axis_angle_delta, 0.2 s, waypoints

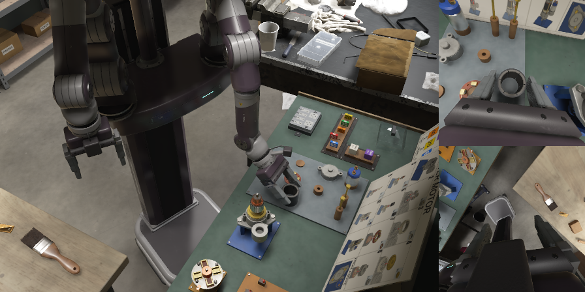R 284 -333 354, 0 0 -100, -26 -97 0, 94. L 462 144 40, 66 24 -71, 34 -94 0, 65. Base. Camera 1002 -486 1119, -56 39 -73, 60 80 -4

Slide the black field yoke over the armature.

right position: 0.0 0.0 0.0
left position: 0.0 0.0 2.0; rotation: -0.13 -0.55 -0.82 0.4; gripper: 4.5
base: 0.0 0.0 0.0
